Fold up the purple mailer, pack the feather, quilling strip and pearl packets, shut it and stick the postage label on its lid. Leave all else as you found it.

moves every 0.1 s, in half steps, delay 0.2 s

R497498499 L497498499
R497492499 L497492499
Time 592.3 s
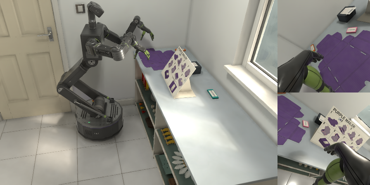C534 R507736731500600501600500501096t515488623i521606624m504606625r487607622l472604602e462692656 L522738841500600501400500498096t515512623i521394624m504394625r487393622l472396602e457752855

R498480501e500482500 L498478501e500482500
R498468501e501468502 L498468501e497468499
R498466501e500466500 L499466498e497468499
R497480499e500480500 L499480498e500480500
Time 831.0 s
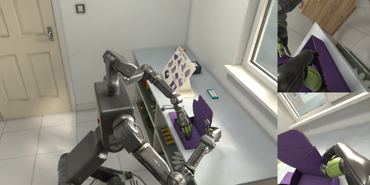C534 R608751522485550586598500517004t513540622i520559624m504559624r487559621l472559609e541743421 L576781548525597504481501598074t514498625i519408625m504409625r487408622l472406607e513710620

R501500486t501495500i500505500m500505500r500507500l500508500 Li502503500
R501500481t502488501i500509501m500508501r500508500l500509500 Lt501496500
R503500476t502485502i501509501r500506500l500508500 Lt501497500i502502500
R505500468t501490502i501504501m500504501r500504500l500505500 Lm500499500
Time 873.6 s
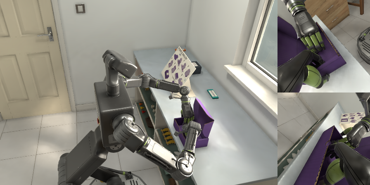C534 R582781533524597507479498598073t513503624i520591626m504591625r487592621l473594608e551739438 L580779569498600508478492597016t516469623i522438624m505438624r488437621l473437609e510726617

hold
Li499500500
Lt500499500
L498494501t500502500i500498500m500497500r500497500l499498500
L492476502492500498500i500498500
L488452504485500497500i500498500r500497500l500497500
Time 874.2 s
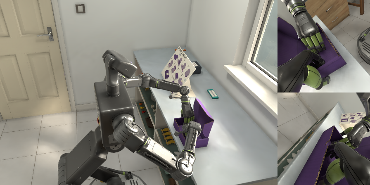C534 R582781533524597507479498598073t513503624i520591626m504591625r487592621l473594608e551739438 L580778569498600508478492597026t515474624i521433625m504433625r488433621l473431609e510726617

L491426505e491472521
L497414506497500499500t500501500i500499500l500499500e501458518
L496442518
L493482529
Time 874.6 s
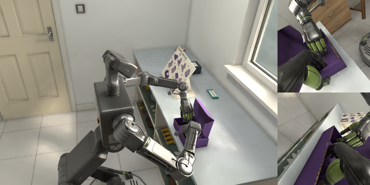C534 R582781533524597507479498598073t513503624i520591626m504591625r487592621l473594608e551739438 L578769570500600501478499598030t515476624i521431625m504431625r488430621l473428609e507723621

L494508523
L499520510
L499526503
L499524498
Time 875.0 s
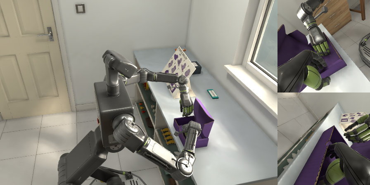C534 R582781533524597507479498598073t513503624i520591626m504591625r487592621l473594608e551739438 L577762574500600501478499598031t515476624i521430625m504431625r488430621l473428609e506720623

L498516501m500499501
hold
L499514503501500502500m500497502
Li500498501
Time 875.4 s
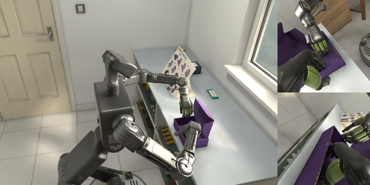C534 R582781533524597507479498598073t513504624i520591626m504591625r487592621l473594608e551739438 L577765574500600500478500598030t515476624i521432625m504432624r488430621l473428609e505721623

Lm500496502
Li500497501
L497512504
L491498509500498504500m500495502
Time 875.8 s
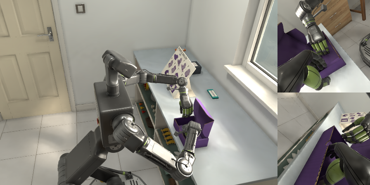C534 R582781533524597507479498598073t513504624i520591626m504591625r487592621l473594608e551739438 L577765574500600499478501598030t515476624i521431625m504432624r488430621l473428609e505722623

L485482519497492506500t500502500i500495500m500493502r500498500l500498500
L489478538487478509500
L494482556476464515500t500504500m500498499r500497500l500497500
L497490565472456520500m500501499
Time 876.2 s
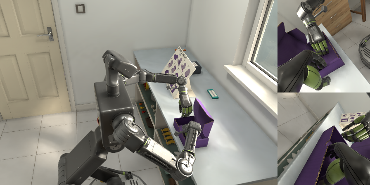C534 R582781533524597507479498598073t513503624i520591626m504591625r487592621l473594608e551739438 L576763576498600498475502597035t515477624i521428626m504427626r488429621l473427609e503721625

L500492568470454521500t500502500
L506494562468454522500l500499500
L512494552467452520500e477504512
L525494534467452520500
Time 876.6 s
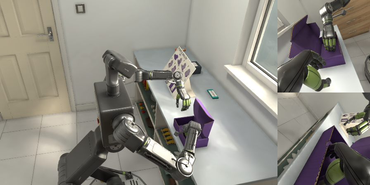C534 R582781533524597507479498598073t513503624i520591626m504591625r487592621l473594608e551739438 L574760589489596476446515583040t515480624i521426625m504426625r488426622l473424609e496722629

L535494520470454521500
L541494509470454521500
L543494509468452522500
L541496508467452520500
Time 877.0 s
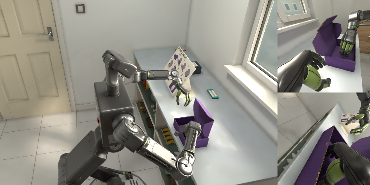C534 R582781533524597507479498598073t513503624i520591626m504591625r487592621l473594608e551739438 L579759596488585448418521553040t515480624i521426625m504426625r488426622l473424609e493724630

L541496508469452519500i500501500
L541496508470452521500
L541494508470454521500e495500503
L547496502473458517500e504498498
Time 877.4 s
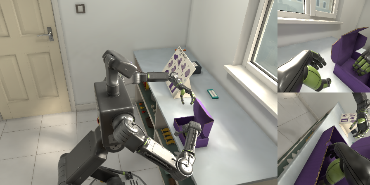C534 R582781533524597507479498598073t513503624i520591626m504591625r487592621l473594608e551739438 L589757598499568427402516515040t515480624i521426625m504426625r488426622l473424609e492727629

L556500495476466515500r500502500l500502500e522502486
L566504478487480509500t501494499i500503499m500502499e546504471
L566508462495492503500t500498500i500502500m500503500e556504461
L549508444t501493499i500504499m500502499
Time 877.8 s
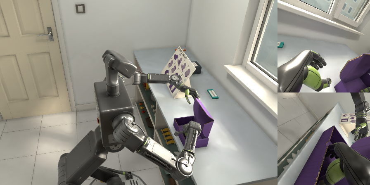C534 R582781533524597507479498598073t513503624i520591626m504591625r487592621l473594608e551739438 L600756598516552416402501483039t515480624i521427625m504426625r488427622l473424609e494727628

L524508435t500501500i500499500m500499500
L492504452502498499500i500499500m500500501
L465500478t499503501m500500501
L453498489m500501500
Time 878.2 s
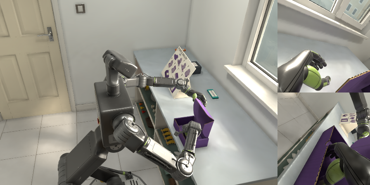C534 R582781533524597507479498598073t513503624i520591626m504591625r487592621l473594608e551739438 L611758587518550415402500479031t516475624i521430625m504428625r488428621l473425609e503729621

L454498486
L457500483t500501500
L460500476t501502500
L468494470
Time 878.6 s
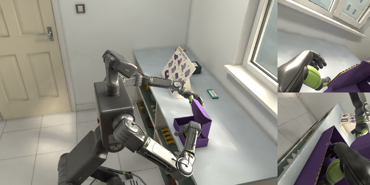C534 R582781533524597507479498598073t513503624i520591626m504591625r487592621l473594608e551739438 L603758583519550416402500478033t514476624i521428625m504428625r488428621l473425609e495729627

L476490463t502505501e490478515
L487482459t503508501e503474510
L500476457t504505502i500503501m500503500r500503500l500504500
L506476460t504497500i500502500m500502500
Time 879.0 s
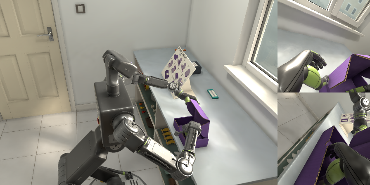C534 R582781533524597507479498598073t514503624i520590626m504591625r487592621l473594608e551739438 L596758578519551416402500478028t512472623i521428625m504428625r488428621l473426609e490726631

L510480467t504486497i500506499m500503499r500504500l500505500
L512484475t504476493i500511497m500506498r500503500
L511490483r500504500l500503500
L509492488t502490497i500506498m500503499
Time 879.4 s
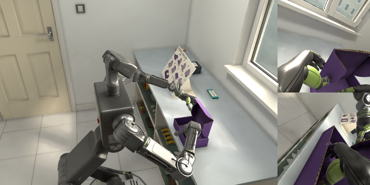C534 R582781533524597507479498598073t513503624i520591626m504591625r487592621l473594608e551739438 L596754570519550416402500479025t514471623i521431625m504431625r488431621l473430609e493722631

L510494490t501493499i500507499m500503500r500504500l500504500
L510492493500500500500t502493498m500503500
L510492493t502491497i499508498m500504500r500503500l500503500
L508494493t503489496i499509498m500504500r500503500l500503500
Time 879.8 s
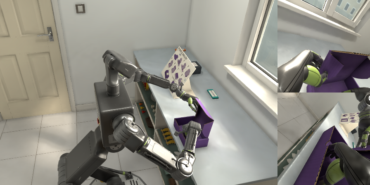C534 R582781533524597507479498598073t514503624i520590626m504591625r487592621l473594608e551739438 L598753568519550416402500478007t515459620i521437624m504436623r488436621l473433609e495721630

L507494496t503488495i500509497m500504499l500503500
L505496497t504487495i500509498m500504499r500502500
L504496495t504485494i500509497m500504499r500502500l500502500
Lt504484493i500510497m500504499r500502500l500502500
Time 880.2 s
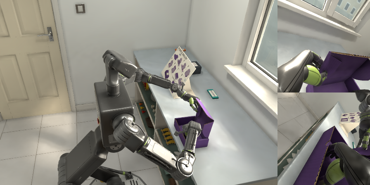C534 R582781533524597507480498598073t514503624i519590626m504591625r487592621l473594608e551739438 L600752567518551416402499478002t514457620i520441624m504440624r488439621l473437609e497721629

Lt503484493i500511496m500505498r500502500l500502500
Lt503483493r500502500l500502500
Lm500505498r500504499
L499494498i499512496m500506498
L497494504t503487494i499509497m500504498r500503499
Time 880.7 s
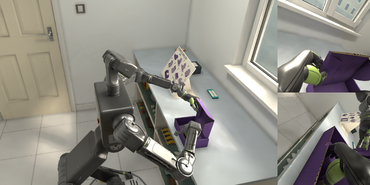C534 R582781533524597507480498598073t514502624i519590626m504591625r487592621l473594608e551739438 L600752567519550416402500478000t514456621i521441624m504441624r488441622l473441609e497721629

L495496507t501496498i500503499m500501499r500501500
L492496511t500501500i501499500m500499500r500499500l500499500
L492496515t500502500i501498500m500498500r500497500l500497500
L493496517t500499500i500500499m501500500r500499500l500499500
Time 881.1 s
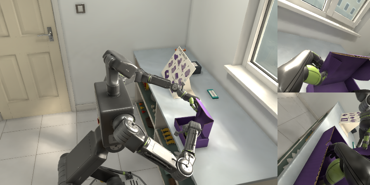C534 R582781533524597507480498598073t514503624i519591625m504591625r487592621l473594608e551739438 L599752568518550415402500479002t514457622i521440624m504440624r487441622l473441609e496721629

L495498516t500499499i500499500m500499500r500498500l500497500
L494500514t500505500i500495500m500495500r500493500l500492500
L494500519t501511501i500492501m500492500r500492499l500491500
L493498524t501514501i500492500r500494499l500493500
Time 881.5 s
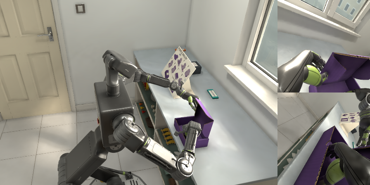C534 R582781533524597507480498598073t513503624i519591625m504591625r487592621l473594608e551739438 L598752571518550416402500479009t514461622i521437625m504438625r487438622l473438609e494722631

L493498533t501511501i500497500r500496500l499495500
L491500541t501505501
L489498551
L488498554
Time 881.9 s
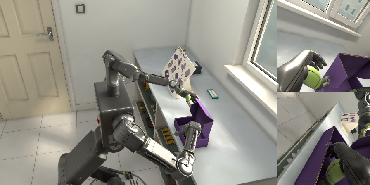C534 R582781533524597507480498598073t513503624i519591625m504591625r487592621l473594608e551739438 L597752578519550416402500478031t515475624i521429625m504430625r487430622l473428609e491723632

L490498533
L496498509
hold
hold
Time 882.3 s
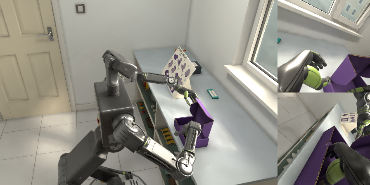C534 R582781533524597507480498598073t513503624i519591625m504591625r487592621l473594608e551739438 L595752587519550416402500478031t515476624i521430625m504430625r487430622l472428609e487724633

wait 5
R490484494 L475496513514504501500t500503500i500497500m500497500r500497500l500497500
R485448492 L449494527529508503500t500506500i500495500m500495500r500494500l500494500e465456528
R479406495t501499500m500501500 L437488534535510502500l500495500e453450530
R476388490500502500500 L436488532534510500500t500506500i500495500m500495500r500495500l500495500e456458524
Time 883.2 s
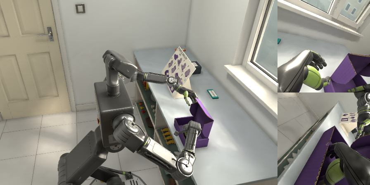C534 R581780532523597505479499598073t514503624i520592626m504591625r487592621l473594608e552738437 L593752588517554418402500480032t515476624i521429625m504429625r487429622l472427609e486723634

R488384474501512502500 L437490531533510503500
R503388455500522504500 L441492530533510503500t500505500i500495500m500495500r500495500l500495500
R511402433503534505500 L441492530535510502500
R513418414503546505500 L439494530535510502500t500505500i500495500m500495500r500495500l500495500
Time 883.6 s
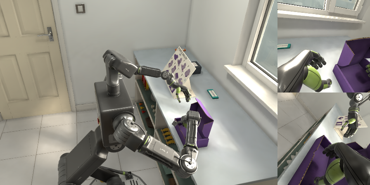C534 R578758530524597505483499599074t515503624i521591626m504592625r487592621l473594608e555729435 L579751596511574433401503487046t515483624i521423625m504423625r487422622l472420609e475712640

R511432399504554507500 L438492529533510503500t500504500
R514442390507560508500 L438492529533510503500t500505500i500495500m500495500r500496500l500497500
R517450384507562508500 L439492530533510503500t500504500r500496500
R517452380505564509500t500498500i500502500m500502500r500502500l500501499 L439494530533510503500t500505500i500495500m500495500r500495500l500497500
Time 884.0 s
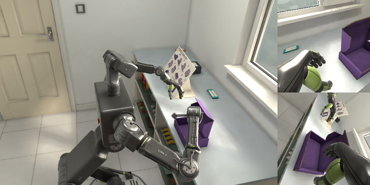C534 R580739512520598500516497599074t515502624i521591626m504592625r487592621l473594608e552721421 L566751604506589454400504495056t515489624i521418625m504418625r487417622l472414609e464707642

R519452379505566509500e446454425 L441494530533510503500t500504500l501498500
R519452379505566509500m500501500 L441494530534510504500t500505500i500495500m500495500r500496500l500495499
R517452380505564509500 L439496530536510503500t500504500r500496500
R517452380505564509500 L443496529532510501500
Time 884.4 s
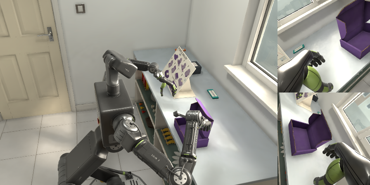C534 R583728486513599497561494579077t515501624i521593626m504593625r487594621l473592608e541712402 L552750612503598478400503503067t515494624i521412625m504412625r487412622l472410609e453702643

R519452379504566507500 L464496517519506501500
R517452380504566507500t500498500i500501500m500501500r500501500l499505498
R520452380505564509500 L500500500
R517454389504558507500
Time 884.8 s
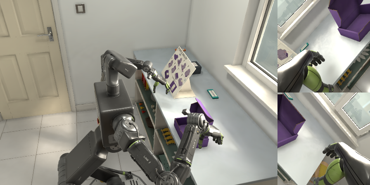C534 R587718459506600497592496540078t515501624i521593626m504594625r487594621l473591608e529704391 L541749619501600500400501509074t515498624i521409625m504409625r487408622l473409608e444699642

R509470432502536504500
R502488478
hold
hold
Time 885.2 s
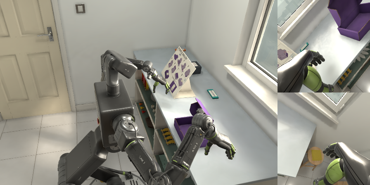C534 R589709437500600500600500500081t515499624i521594626m504594625r487595621l473594607e523700387 L541749619500600500400500509074t515498624i521409625m504409625r487408622l473409608e444699642

hold
R500500500500500500500
B501503501
B505513505
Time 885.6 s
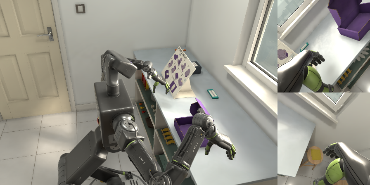C534 R589709437500600500600500500081t515499624i521594626m504594625r487595621l473594607e523700388 L541749619500600500400500509074t515498624i521409625m504409625r487408622l473409608e444699642

B510527511
B514540517
B516549521
B518553523
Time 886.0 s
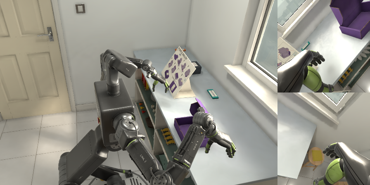C534 R591709443500600501600500501081t515499624i521594626m504594625r487595621l473594607e526700395 L540748624500600501400500508074t515498624i521409625m504409625r487408622l473409608e442699648

B519554523
B518550521
B515543518
B511532514
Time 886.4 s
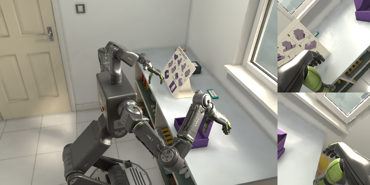C534 R597709479500600500600500508081t515499624i521594626m504594625r487595621l473594607e535700423 L533750656500600500400500501074t515498624i521409625m504409625r487408622l473409608e434699670

B506519508
B502508504
B503510505
B507523511
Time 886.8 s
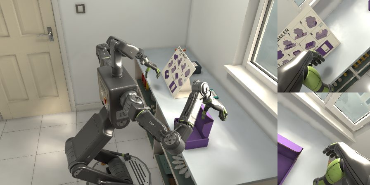C534 R599708501500600499599500512081t515499624i521594626m504594625r487595621l473594607e539700442 L528750675500600499400500497074t515498624i521409625m504409625r487408622l473409608e428699684

B510537517
B513547521
B514553524
B514554525
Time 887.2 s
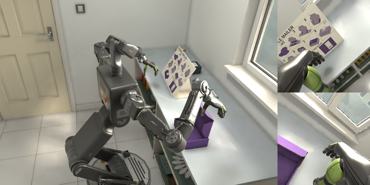C534 R600709511500600501599500515081t515499624i521594626m504594625r487595621l473594607e542700454 L523748683500600501400500494074t515498624i521409625m504409625r487408622l473409608e423699693

B513550523
B512543519
B509532515
B505519509
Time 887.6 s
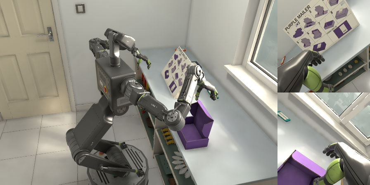C534 R598709548500600499597500523081t515499624i521594626m504594625r487595621l473594607e545700484 L509750714500600499401500486074t515498624i521409625m504409625r487408622l473409608e410699713

B503508504
B508508505
B517516510
B527527516
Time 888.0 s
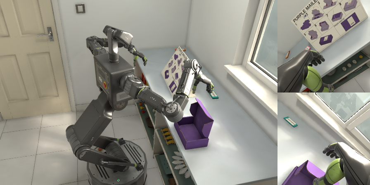C534 R597709562500600499597500526081t515499624i521594626m504594625r487595621l473594607e546700496 L503750725500600500401500483074t515498624i521409625m504409625r487408622l473409608e404699721

B535535520
B539541523
B540542524
B539540523
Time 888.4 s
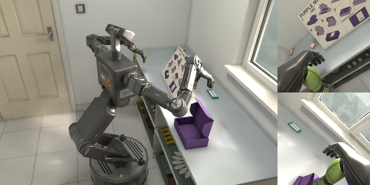C534 R603709582500600500595500530081t515499624i521594626m504594625r487595621l473594607e556700516 L502749740500600500402500479074t515498624i521409625m504409625r487408622l473409608e402699733

B534535521
B527528517
B519519511
B509509505
